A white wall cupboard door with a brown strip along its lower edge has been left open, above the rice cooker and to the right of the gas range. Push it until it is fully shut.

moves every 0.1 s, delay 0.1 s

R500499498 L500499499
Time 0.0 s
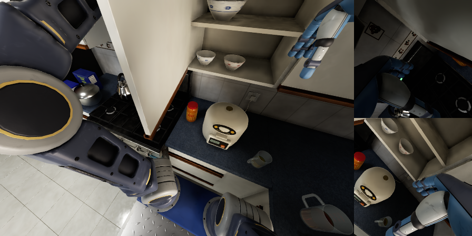C549 R562526309500600500541500591080t513490603i518589604m503590605r489590602e531526222 L470547374500600500459500409081t513510603i518411604m503411605r489410602e450528275

R502499494 L499499494501502499500
R507500487 L498498487502504498500
R512500478 L497497479504507497500
R517499470 L498497470506511496500
R519499465 L498496466506513495500
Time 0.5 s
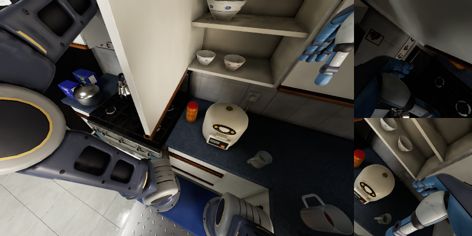C549 R567526301500600500541500591080t513490603i518589604m503590605r489590602e530528218 L469547366505600506449507414081t513510603i518411604m503411605r489410602e442532268

R520499464 L498496465506513494500
R518500469 L501497466506513494500
R513500476 L504497467506513494500
R508499485 L507498470506513495500
L511498472506513495500
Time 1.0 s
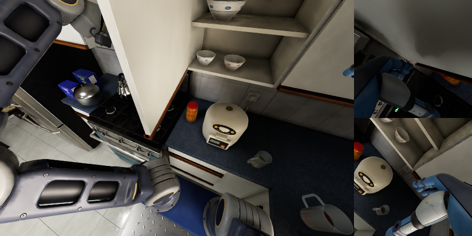C549 R575526286500600500541500591080t513490603i518589604m503590605r489590602e530530212 L471545348517597515432523431081t513510603i518411604m503411605r489410602e427544256

L516499477506513494500
L519501484506513494500
L522502489505509496500
L526501490e498503499
L535500490501500499500
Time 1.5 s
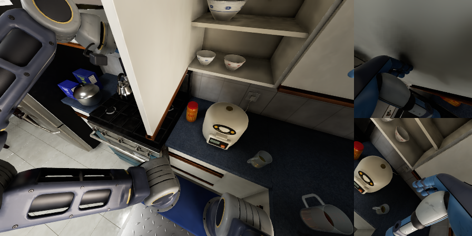C549 R575526286500600500541500591080t513490603i518589604m503590605r489590602e530530212 L482545340528594520423534446081t513510603i515413605m503411605r489410602e420551255

L542500490501498498500i503498499
L545500492501496498500
L547500494501496498500i502498499
L547501498501496498500
L547501501501496498500i500500501
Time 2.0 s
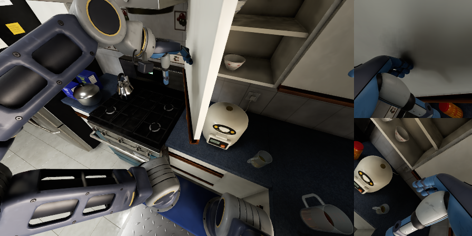C549 R575526286500600500541500591080t513490603i518589604m503590605r489590602e530530212 L509546337529593524428538441081t513510603i518411604m503411605r489410602e430543251

L547500504502495498500i500500501
L547500506502495498500
L546501510502495498500
L545501513502495498500i500499500
L542500515502495498500
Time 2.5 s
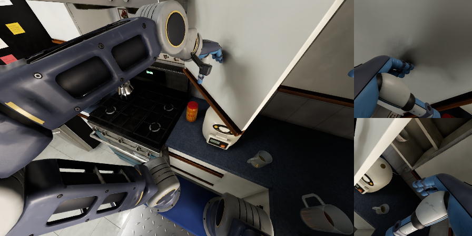C549 R575526286500600500541500591080t513490603i518589604m503590605r489590602e530530212 L532546342529591529435541437081t513510603i518413605m503411605r489410602e448531254

L539500517502495498500
L536501518502495498500
L533500519502495498500
L529500520501496499500
L526500520501497499500
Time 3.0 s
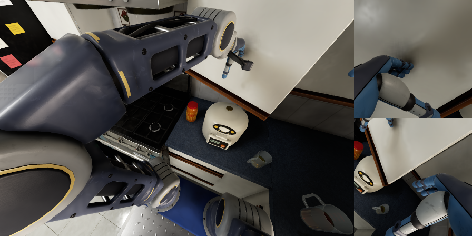C549 R575526286500600500541500591080t513490603i518589604m503590605r489590602e530530212 L551547353529589534442545432081t513510603i518411604m503411605r489410602e467524261

L523500519502497499500
L521500518502497498500
L518500518501497499500
L516500518501498499500
L514500517501498499500
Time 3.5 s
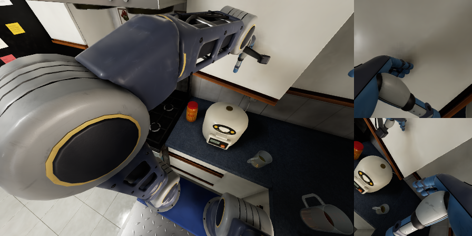C549 R575526286500600500541500591080t513490603i518589604m503590605r489590602e530530212 L564547365529588537447547430081t513510603i518411604m503411605r489410602e479521269

L513500516501498499500
L511499515
L509499514501499500500
L508499513501498500500
L507500511
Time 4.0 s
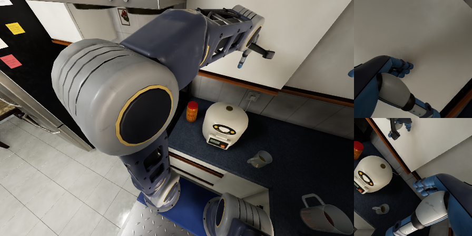C549 R575526286500600500541500591080t513490603i518589604m503590605r489590602e529530212 L569547372528588539449548429081t513510603i518411604m503411605r489410602e486521277

L506500509
L504499508501500499500
L503499506
L502499504
L501499502500499500500
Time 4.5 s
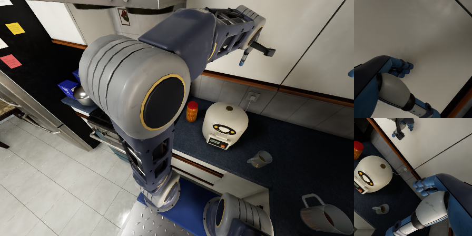C549 R575526286500600500541500591080t513490603i518589604m503590605r489590602e530530212 L572547377529587540450549429081t513510603i518411604m503411605r489410602e489521281

hold
hold
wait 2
L499499498
R499499497 L498498497
hold
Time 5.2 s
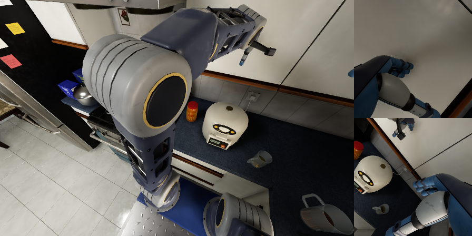C549 R575525286500600500541500591080t513490603i518589604m503590605r489590602e529530212 L572547377528587540450549429081t513510603i518411604m503411605r489410602e489521281

R499499498
hold
hold
L494499491
L488499482
L480498471
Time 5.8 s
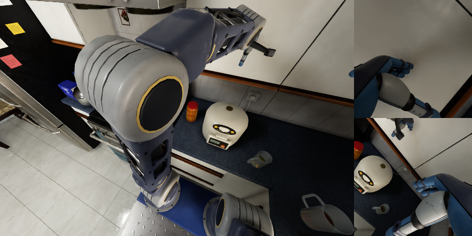C549 R575525286500600500541500591080t513490603i518589604m503590605r489590602e529530211 L569547373528587540450549429081t513510603i518411604m503411605r489410602e486521277

L475499464
L473499461
L475499463
L481500472
L488500482
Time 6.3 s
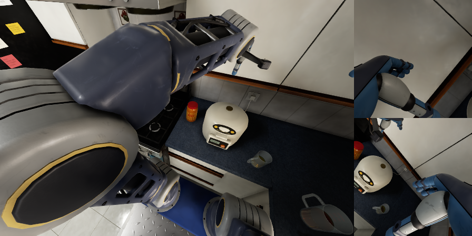C549 R575525286500600500541500591080t513490603i518589604m503590605r489590602e529530212 L556547355529587540450549429081t513510603i518411604m503411605r489410602e473523260

L494499491
hold
hold
hold
hold
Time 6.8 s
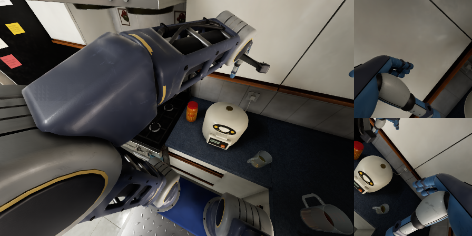C549 R575525286500600500541500591080t513490603i518589604m503590605r489590602e529530212 L555547353528587540450549429081t513510603i518411604m503411605r489410602e472524258

hold
hold
hold
hold
hold
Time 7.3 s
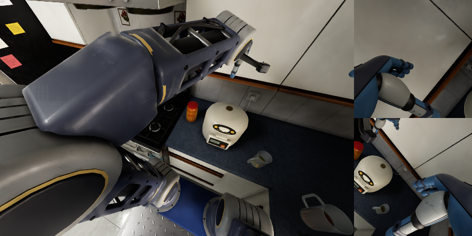C549 R575525286500600500541500591080t513490603i518589604m503590605r489590602e529530212 L555547353528587540450549429081t513510603i518411604m503411605r489410602e472524258

done
